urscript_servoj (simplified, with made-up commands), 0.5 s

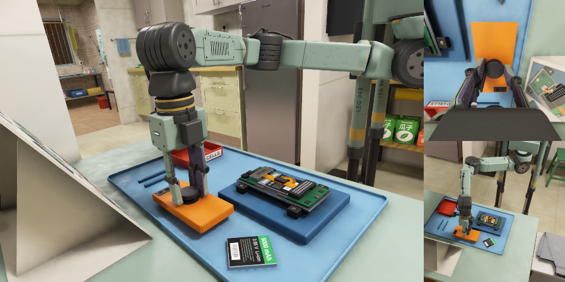R joints 62 98 -88 78 98 -94 -69, 777 -231 52, -1 0 -100, 100 -8 -1, 36. Torso joints 599. Base. Camera 1028 107 290, -65 -68 -34, -70 71 -9
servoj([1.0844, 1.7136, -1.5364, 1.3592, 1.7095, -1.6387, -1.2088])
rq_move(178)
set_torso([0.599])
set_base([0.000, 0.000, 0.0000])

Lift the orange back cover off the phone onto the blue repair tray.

servoj([1.0862, 1.6912, -1.5469, 1.3678, 1.6860, -1.6190, -1.2051])
rq_move(198)
